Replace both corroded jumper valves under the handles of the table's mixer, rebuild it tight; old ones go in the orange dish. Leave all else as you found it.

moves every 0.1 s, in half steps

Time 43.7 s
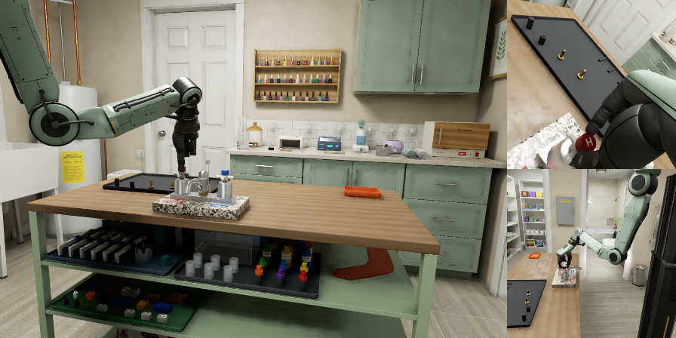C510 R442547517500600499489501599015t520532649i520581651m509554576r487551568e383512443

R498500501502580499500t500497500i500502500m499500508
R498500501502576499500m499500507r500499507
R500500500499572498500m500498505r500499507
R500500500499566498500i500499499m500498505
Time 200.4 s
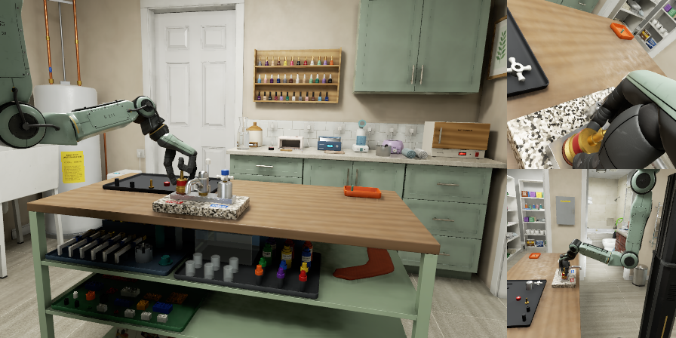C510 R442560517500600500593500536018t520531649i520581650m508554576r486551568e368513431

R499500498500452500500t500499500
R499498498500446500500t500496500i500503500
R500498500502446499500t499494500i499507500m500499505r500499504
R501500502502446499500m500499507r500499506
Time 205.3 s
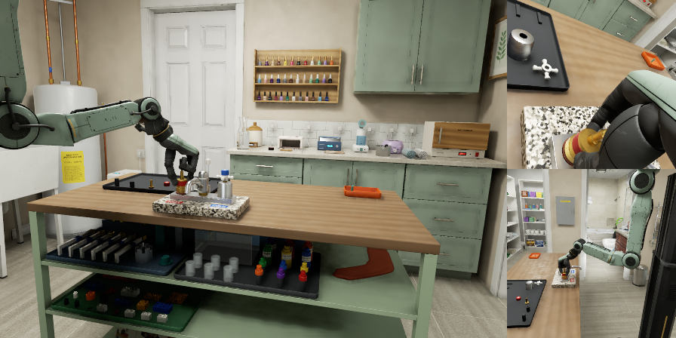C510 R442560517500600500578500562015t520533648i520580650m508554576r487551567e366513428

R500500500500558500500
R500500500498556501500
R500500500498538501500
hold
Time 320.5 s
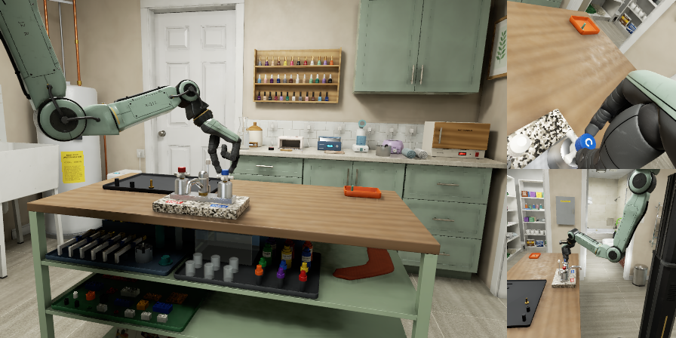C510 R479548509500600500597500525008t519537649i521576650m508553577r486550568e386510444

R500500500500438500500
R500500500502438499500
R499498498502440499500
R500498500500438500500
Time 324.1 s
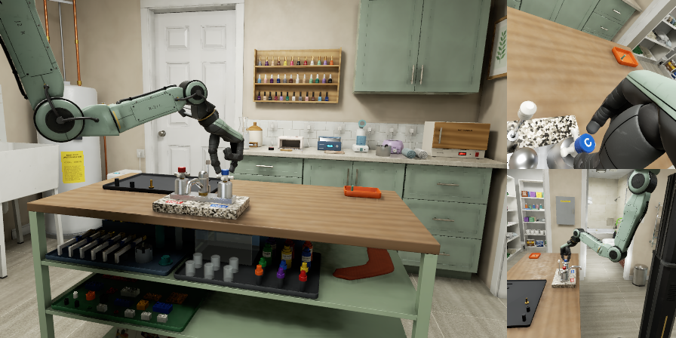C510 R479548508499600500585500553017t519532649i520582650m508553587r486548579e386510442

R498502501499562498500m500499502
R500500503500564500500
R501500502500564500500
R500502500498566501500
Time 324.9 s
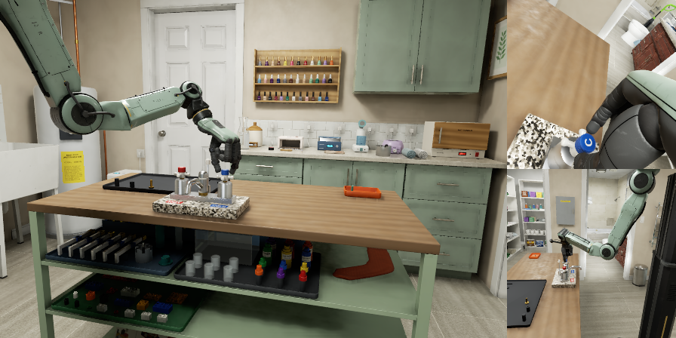C510 R479548509501600501589500454016t519532649i520582650m508552589r486548580e392505456

R500502500497584502500
R501500502498570501500
R498498501498536501500
hold
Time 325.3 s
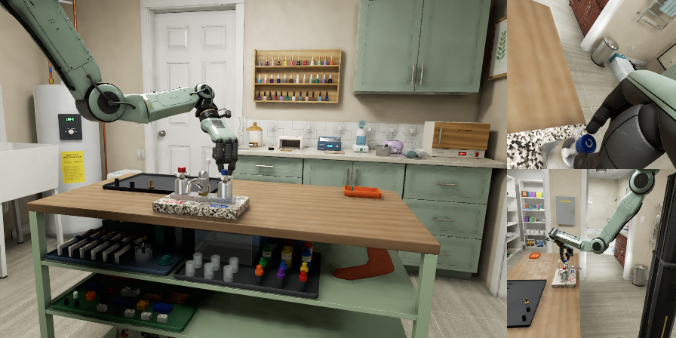C510 R479548509501600500558499418016t519532649i520582650m508552589r486548580e400498467

hold
R500500500
hold
Rt500503500i500495500
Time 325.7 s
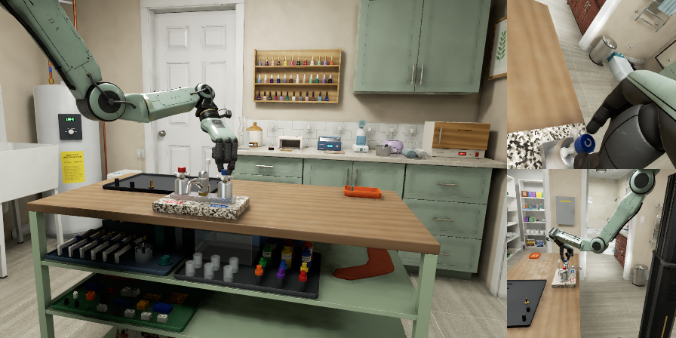C510 R479548508500600500557499418016t519532649i520582650m508552589r486548580e400498467

Rt500505500i500493500
Ri500493500
Rt500504500i501493500
Rt501502500i501496499
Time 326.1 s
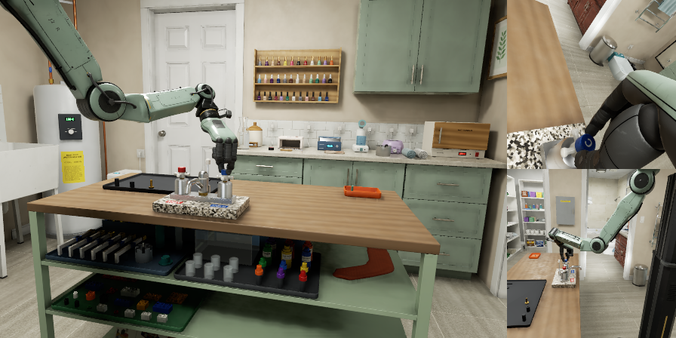C510 R479548509500600500558499418010t519535649i521576651m508552589r486548580e400498467

Rt501506498i502492497m500500498r500500498
Rt501511497i502488496m500500496r500500496
Rt501513496i502487496
R498498501500492500500m500500496r500500496
R500498500500474500500i501487496m500500496r500500497
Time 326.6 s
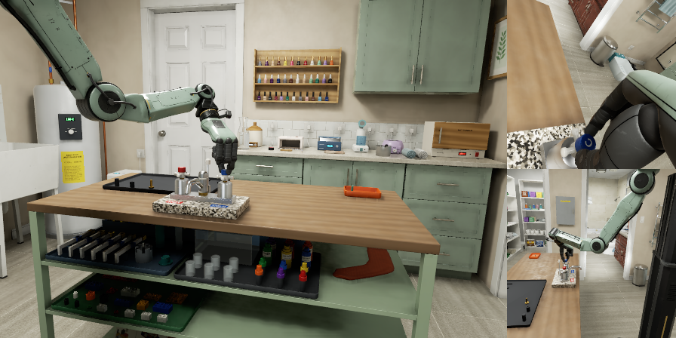C510 R479548509500600500559500420008t519536648i521575650m508552585r486548575e400499467

R500500500500452500500m500500496r500500497
R500498500500432500500m500500496r500501497
R498498501502422499500
R500498500502420499500m500500496r500501497
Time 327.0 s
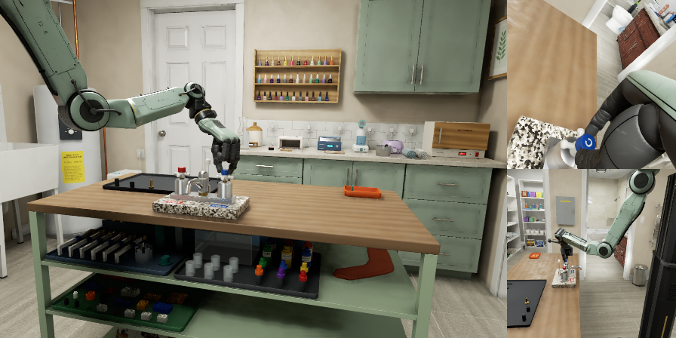C510 R479548509500600499589500455008t520536648i521575650m508553580r486549572e392505457

R500498500502422499500
R498498501502426499500m500501497r500501497
R497498500502430499500
R499498498503434500500
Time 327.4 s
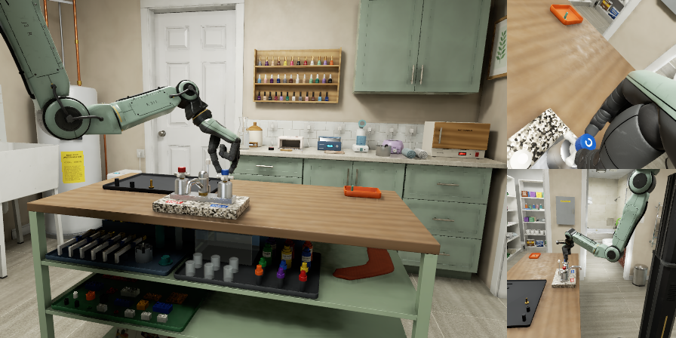C510 R479548509500600499599500510009t520537648i521575650m508554577r486550568e386509446

R500498500503438500500i502486496m500501499r500502499
R500498500502440499500
R499498498500438500500
R499498498501438502500
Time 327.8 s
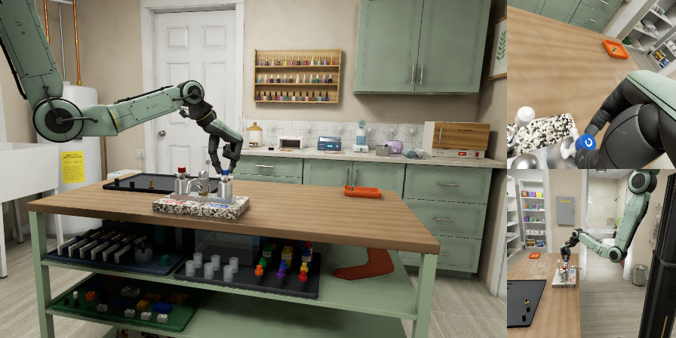C510 R479548509501600499584500555009t520537648i521575650m508554576r486552567e386510442

R500498500501438502500
R499498498501438502500
R499498498500436500500
R497498500500432500500
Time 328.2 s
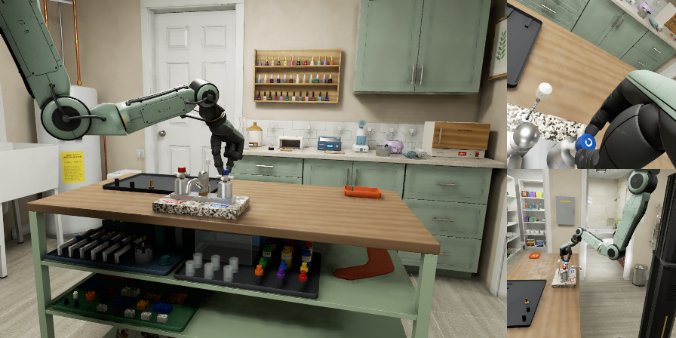C510 R479548509501600500549500587009t520537648i521575650m508554576r486552567e393508442

R499498498501430502500
R500498500500426503500
R500498500498420501500
R499498498500418500500
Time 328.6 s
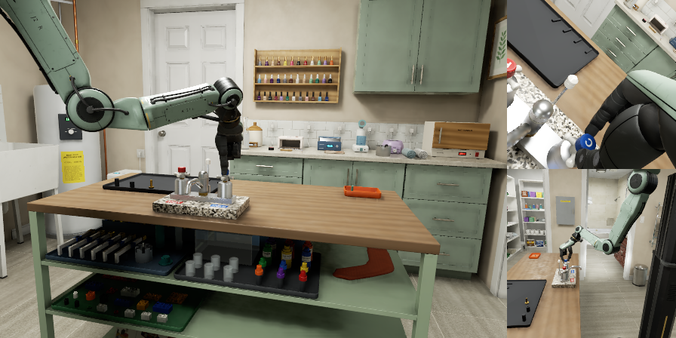C510 R479548509500600500495500600009t520537648i521575650m508554576r486552567e407502445

R499498498500418500500
R500498500498418501500
R500498500498418501500
R499498498500438500500
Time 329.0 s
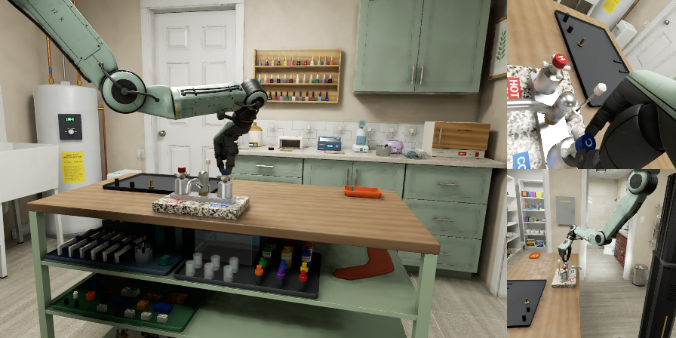C510 R479548509500600500437500578009t520537648i521575650m508554576r486552567e423491453

R499498498500472500500
hold
hold
Rt500511497i502487496
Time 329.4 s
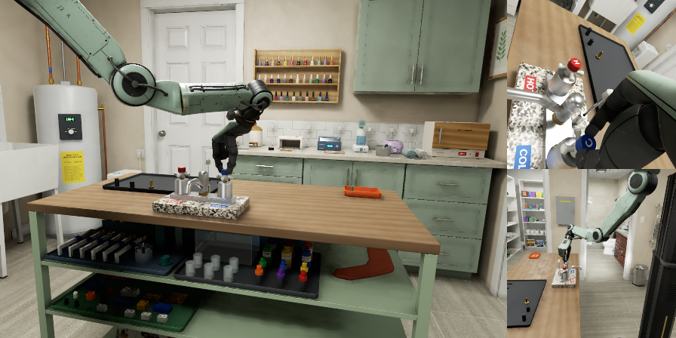C510 R478548509500600500428500569009t519536648i521575650m508554576r486552567e426488455

R500498500500504500500t500505499i501494498
R500498500500510500500t501500500i500500501
R500498497500524500500t501500500i500501500
R500498497500540500500t501499500
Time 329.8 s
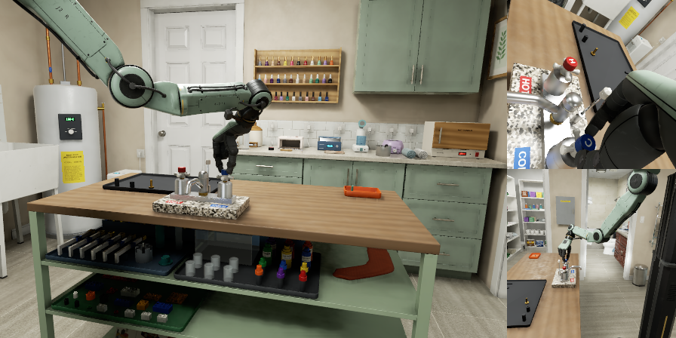C510 R479548509500600500434500575011t519535648i521577651m508554576r486552567e424490454

R500500500500562500500t500499500i500500499
R500500500500580500500t500498500i500500499
R497500500500584500500t500496500i499503500
R497500500500584500500t500497500i499504500
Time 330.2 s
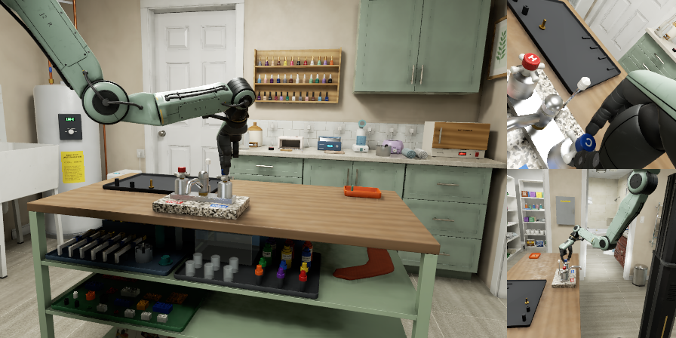C510 R479548509499600500475500597013t520534648i521578650m508554576r486552567e411500447

R500500500500580497500t500499500
R500502500500576497500m500499506r500498505
R498502501500572500500t500499500m500498509r500496508
R498502501500568500500t500499500m500497507r500497508
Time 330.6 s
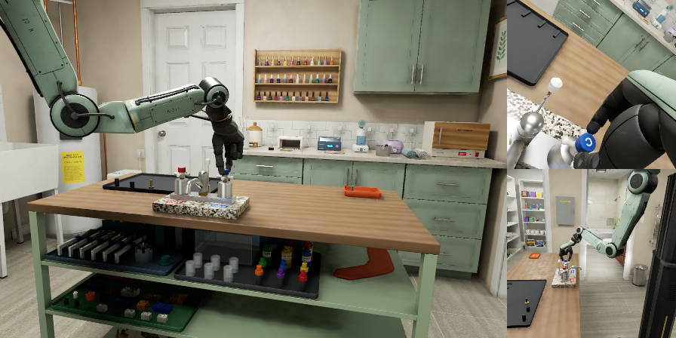C510 R479548508499600500534500594016t520532648i520582650m508553579r487551570e396507442

R498500501499566498500m500498505r500499506
R500500500499566498500m500499504r500500504
R501500502499564498500r500500503
R500502503499562498500m500501502r500500502
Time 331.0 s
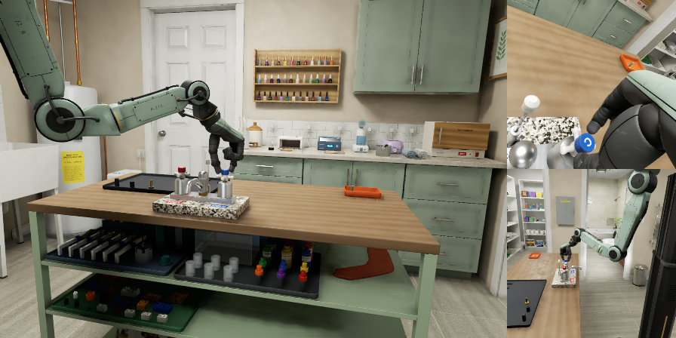C510 R479547509500600500579500561016t520531648i520582650m508551587r486548578e387510441

R498502501500562500500m499501502
R500502500500562500500
R500502500497562500500m500501502
R498500501497564500500
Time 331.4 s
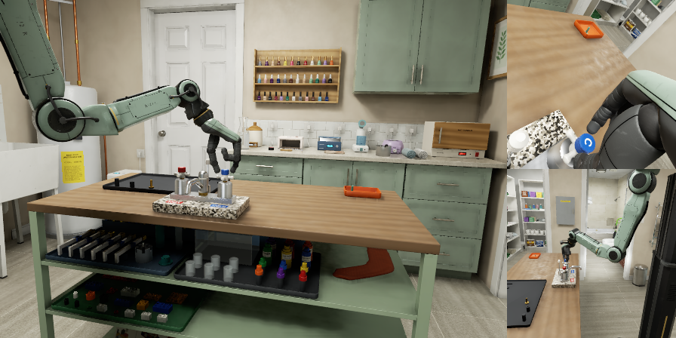C510 R479548508500600500598500518016t520531648i520582650m508552589r486549579e386509445

R498500501498568501500m500501501
R501500502498572501500
R501502502498574501500
R500502503498576501500
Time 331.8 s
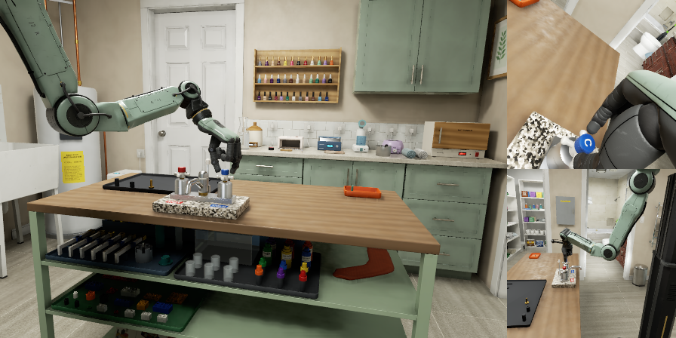C510 R479547509500600500594500465017t520531648i520582650m508552589r486549579e390506454

R498502501498582501500
R500500500498586501500
R500498500498564501500
R498498501498528504500
